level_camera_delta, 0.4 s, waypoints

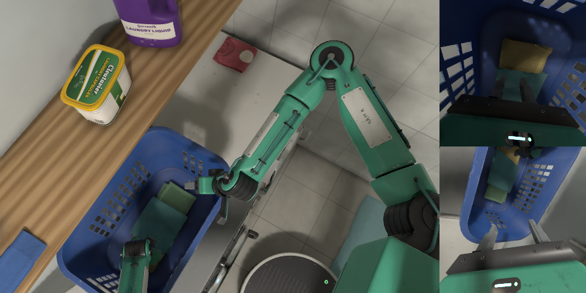R -79 1024 275, -55 81 21, -84 -53 -16, 70. L -272 1299 112, -2 99 12, -86 -8 50, 33. Base. Camera 1403, -2 93 36, 100 2 0

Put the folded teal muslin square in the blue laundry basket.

R500499496500500500500 L500499497500500500500 B513487500
